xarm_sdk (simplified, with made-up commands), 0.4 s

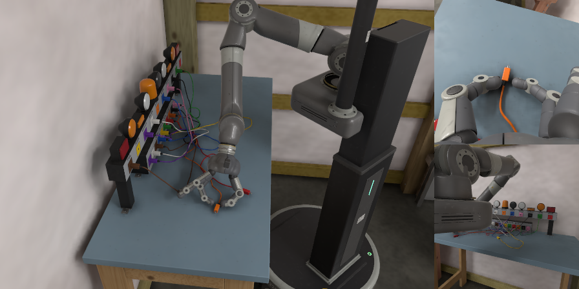R 77 566 861, -42 56 -71, 69 71 15, 20, tips 0 -22 158, 30 125 157, 0 21 161, -30 132 149. Base. Camera -620 1118 1778, 63 -50 -60, -62 -78 0
arm.set_servo_cartesian([77.0, 566.1, 860.7, 167.9, -43.1, 143.9])
arm.set_gripper_position(109)
arm.move_thumb(0.0, -22.2, 157.9)
arm.move_index(30.3, 124.6, 157.0)
arm.move_middle(0.0, 20.7, 160.5)
arm.move_ring(-30.3, 132.5, 148.8)
base.move(0.0, 0.0, 0.0)

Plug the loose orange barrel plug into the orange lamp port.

arm.set_servo_cartesian([76.3, 565.8, 859.8, 168.5, -43.3, 143.4])
arm.set_gripper_position(22)
arm.move_thumb(0.0, -15.5, 157.9)
arm.move_index(30.3, 125.0, 157.3)
arm.move_middle(0.0, 10.4, 160.6)
arm.move_ring(-30.3, 125.3, 156.0)
